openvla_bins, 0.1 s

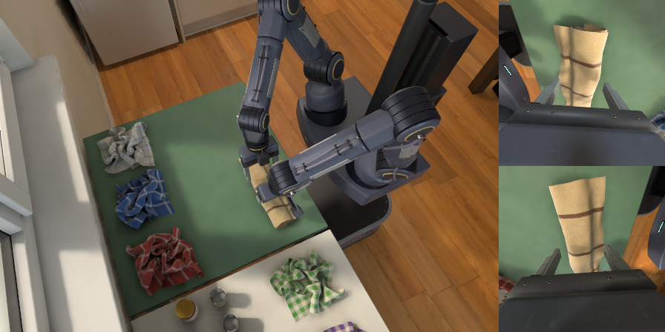R 40 18 1132, 13 66 74, 92 -37 16, 84. L 75 86 1095, -7 27 96, -91 37 -17, 84. Base. Camera 1867, -3 -48 -88

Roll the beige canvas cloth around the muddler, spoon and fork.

128 130 133 128 128 128 176 128 131 132 128 128 128 176 128 128 128
